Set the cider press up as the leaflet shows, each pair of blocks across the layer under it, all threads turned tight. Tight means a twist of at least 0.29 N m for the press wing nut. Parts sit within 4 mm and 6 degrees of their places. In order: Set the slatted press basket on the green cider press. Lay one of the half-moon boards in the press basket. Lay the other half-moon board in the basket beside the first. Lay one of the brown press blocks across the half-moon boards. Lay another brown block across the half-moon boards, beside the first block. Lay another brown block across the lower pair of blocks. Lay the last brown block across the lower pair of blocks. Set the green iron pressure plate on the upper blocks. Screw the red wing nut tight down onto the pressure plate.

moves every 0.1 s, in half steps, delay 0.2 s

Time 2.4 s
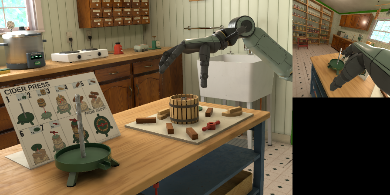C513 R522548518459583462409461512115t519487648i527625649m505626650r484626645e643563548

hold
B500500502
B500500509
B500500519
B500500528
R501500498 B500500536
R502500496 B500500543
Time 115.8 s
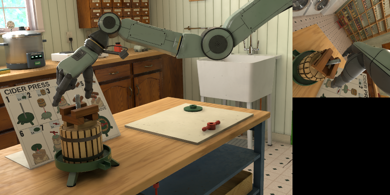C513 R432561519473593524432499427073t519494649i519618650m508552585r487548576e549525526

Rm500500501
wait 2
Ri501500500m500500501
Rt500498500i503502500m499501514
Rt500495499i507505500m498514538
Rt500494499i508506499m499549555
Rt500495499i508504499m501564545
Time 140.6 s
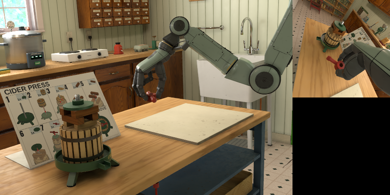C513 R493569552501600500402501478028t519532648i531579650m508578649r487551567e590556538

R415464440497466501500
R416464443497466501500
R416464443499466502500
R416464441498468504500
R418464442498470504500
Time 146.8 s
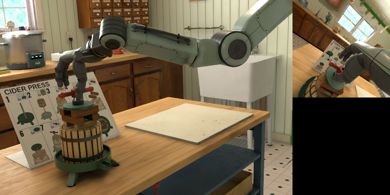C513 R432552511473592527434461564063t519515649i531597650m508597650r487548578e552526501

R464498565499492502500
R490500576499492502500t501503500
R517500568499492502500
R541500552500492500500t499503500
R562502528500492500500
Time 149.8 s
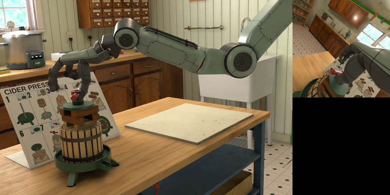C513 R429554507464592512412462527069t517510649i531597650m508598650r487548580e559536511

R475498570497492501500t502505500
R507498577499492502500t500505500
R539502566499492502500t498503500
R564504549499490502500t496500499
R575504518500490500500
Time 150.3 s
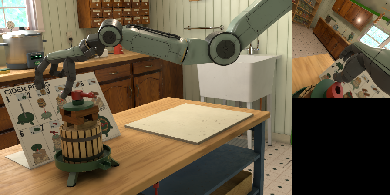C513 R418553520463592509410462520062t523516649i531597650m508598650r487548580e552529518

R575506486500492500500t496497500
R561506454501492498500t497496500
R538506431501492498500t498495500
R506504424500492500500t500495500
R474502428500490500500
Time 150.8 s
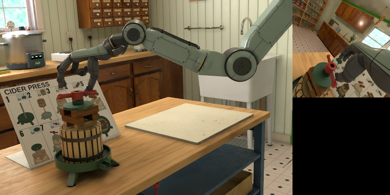C513 R435554520462592505409461513061t518518648i531597650m508598650r487548580e566543521

R448500448500490500500t503498500
R431500473500492500500
R429500505500492500500t503502500
R437498536498492499500t502504501
R459498561497492501500t501505501
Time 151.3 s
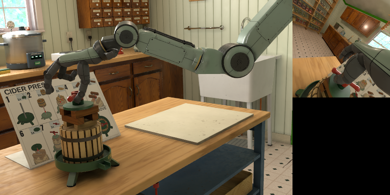C513 R427554505462592503408462504069t518510648i531597650m508598650r487548580e559536515

R487498577499492502500
R520500576499492502500t498503500
R549504564499492502500
R568504535500490500500t497499499
R578506505501490498500t497498499
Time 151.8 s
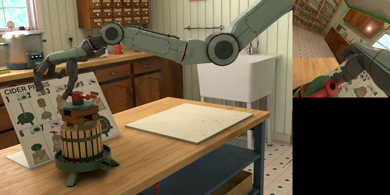C513 R419554519462592499408462498062t523517649i531597650m508598650r487548580e553530524

R569506479500492500500t497497499
R552506459500494500500t498496500
R532504455501494498500t499496500
R516502461501494498500t501496500
R505500472
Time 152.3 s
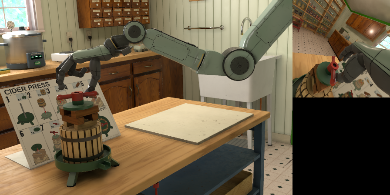C513 R436554518461592496408461491062t518517648i531597650m508598650r487548580e566543525

R501502483t502498501
R499500491t503499501
Rt503500501
R501500498t503501500
Rt503502500
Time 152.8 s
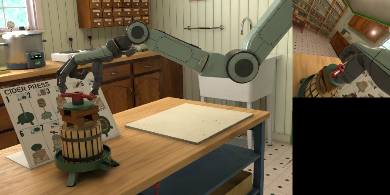C513 R438555511462592496408462488067t517512649i531597650m508598650r487548580e567543523

hold
R498500499500498494500t502502500
R497500503501494483500t502503500
R494500504504492476500
R493500506505492472500
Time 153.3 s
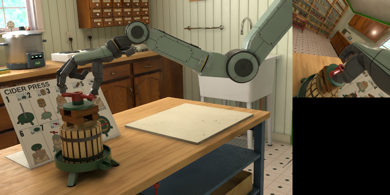C513 R438555511464593495408463487066t519513649i531597650m508598650r487548580e566543523

R494502504504494469500t501502500
R495504502506498470500t500501500
R496506500506500474500t499500500
R496506498504500480500t499499500
R498502499503500488500t499499500
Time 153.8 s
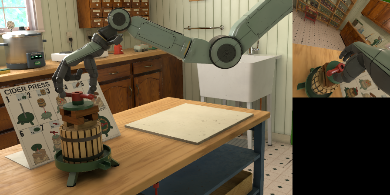C513 R437556512490599498402489481063t521516649i531597650m508598650r487548580e553530523

hold
hold
R498500499500526500500
R496500498500550500500
R496500498500556500500
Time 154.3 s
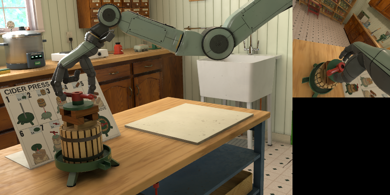C513 R437557512500600500402500481064t520515649i531597650m508598650r487548580e548524523

R498500499500554500500
R498500499502552501500
R498500499502550501500
R496500498500546500500
R496500498500542500500
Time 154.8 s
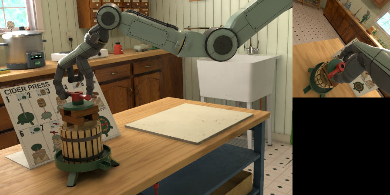C513 R436557513500600499404500529064t518514649i531597650m508598650r487548580e549524516

R497500501502538501500t503501500
R498500499502536501500t504501500
R498500499500532500500t505502500
R498500499500526500500m499499499
R498500499502520501500t506502500
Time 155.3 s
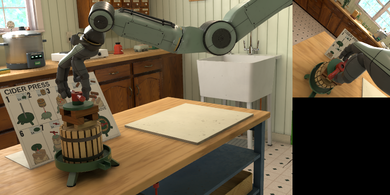C513 R436557513500600499422500563065t517514649i531597650m509598650r487548580e545519510

R498500499502516501500t507502500
hold
R498498499500504500500t508502500
Rt509503500m498498499
Rt509503501m498497500
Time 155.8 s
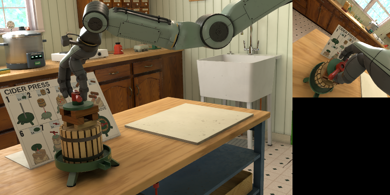C513 R436557513500600500433500574065t516514648i531597650m509599650r487548580e543514508

R498498499500504500500t510503501
R498498499500514500500t510503501
R500500500500520500500t510503500
R498500499502516501500t511504500
hold
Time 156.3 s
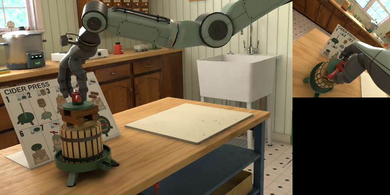C513 R436557513500600499436501577065t517514649i531597650m508598650r487548580e542513508

hold
R498500499499504502500t512504500
Rm498497499
hold
R498500499500500500500t513505500m498496499
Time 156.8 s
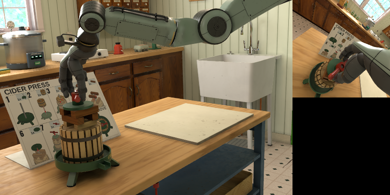C513 R436557513500600500440500580065t517514648i531597650m508598650r487548580e541511507

hold
hold
Rt512505500
Rt513504500i500501500m499498499
R499500497500500500500t513500500i500505500m499502499
R499498497500496500500t513495501i500508500m499506500
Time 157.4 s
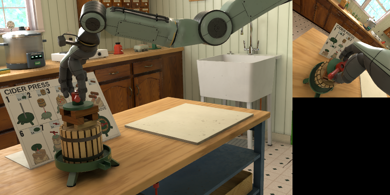C513 R436557513500600500438500578065t519514648i531597650m508598650r487548580e542512507

R498496499501492503500t513490501i500510500m499511500
R497494497501488503500t511487500i500509500m499513500
R498492495500488500500t508489499m500509500
R498488495500490500500t505490499m501503500
R500476496499492502500t502494499m501499500
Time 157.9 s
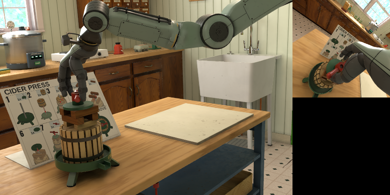C513 R436557514500600500432500573083t526507650i531608650m507609649r487548580e543515508

R503462499t497498500
R512452503501492507500t491503500
R521446502503484512500t490504500
R534452501505478515500t493504500
R540458502505478515500
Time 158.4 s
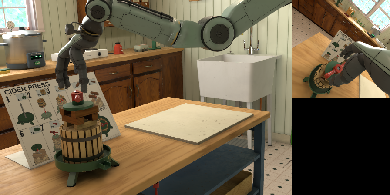C513 R436548513497600500426497567095t527497649i531611650m508611649r487548580e545517509

R549466503504478517500t499501500
R553470503504476517500
R554476505502476516500
R552480505500478515500
R546484504500482511500
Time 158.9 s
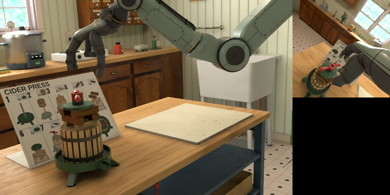C513 R447537513481598502415482550091t520501649i531611650m508611649r487548580e557534512

R536490502500488506500
R523494501500494504500
hold
R502500501500498500500
hold
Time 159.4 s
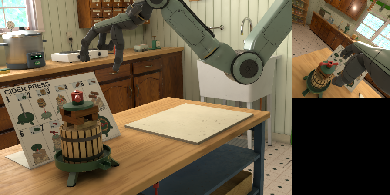C513 R458533514470596500411473537091t520501649i531611650m508611649r487548580e568543515

hold
hold
hold
hold
hold
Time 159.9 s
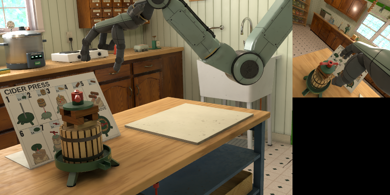C513 R458533514470596499411473536091t520501649i531611650m508611649r487548580e568544515

hold
hold
hold
hold
hold
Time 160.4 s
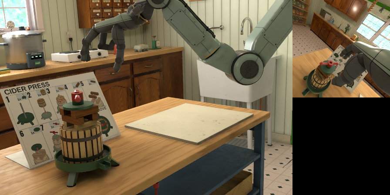C513 R458533514470596499411473536091t520501649i531611650m508611649r487548580e568544515

done
